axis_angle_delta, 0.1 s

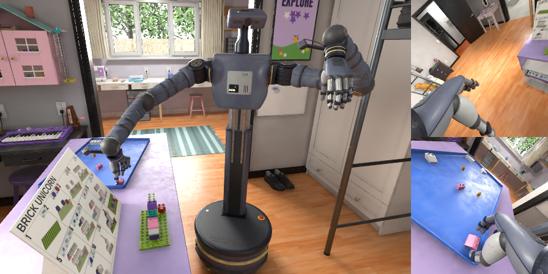R 487 -502 43, 0 0 -100, -95 -30 0, 47, tips 15 15 125, 23 78 126, 7 77 125, -10 40 66, -21 39 60. L 526 309 443, 0 0 -100, -100 0 0, 96, tips 15 12 123, 21 -106 124, 4 -106 125, -13 -107 122, -28 -104 102. Base. Camera 1354 74 614, -91 -18 -36, -20 98 0

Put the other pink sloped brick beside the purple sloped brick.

right position: 0.0 0.1 -0.8; gripper: 3.9; thumb: 0.0 0.4 0.0; index: 0.0 -0.4 0.0; middle: 0.0 -0.3 0.0; ring: 0.0 0.0 0.0; little: 0.0 0.0 0.0
left position: 0.0 0.0 0.0
